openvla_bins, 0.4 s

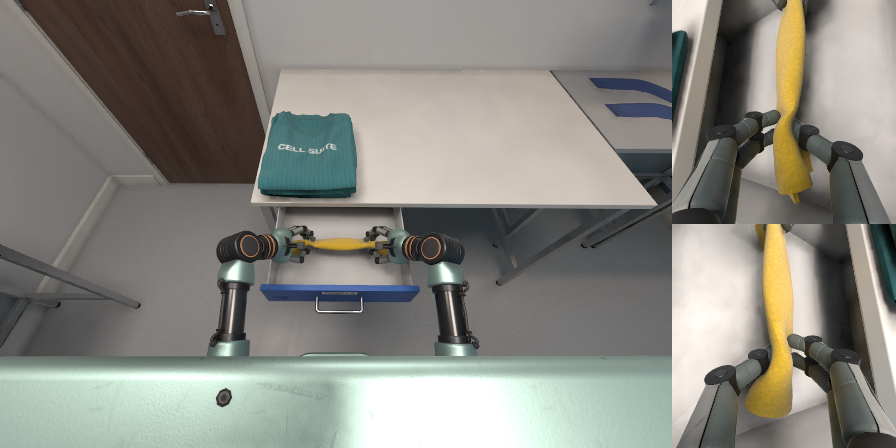R 101 57 746, -52 0 85, 1 -100 0, 8, tips 0 -14 145, 12 11 146, -12 11 146. L -81 55 746, 54 0 84, -1 100 0, 7, tips 0 13 145, 12 -12 146, -12 -11 145. Base. Head 0 58. Camera 1409, 0 -53 -85

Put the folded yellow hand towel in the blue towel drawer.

128 136 125 125 128 128 0 128 128 128 128 128 128 128 128 128 128 136 126 126 128 128 0 128 128 128 128 128 128 128 128 128 128 128 128 128 128
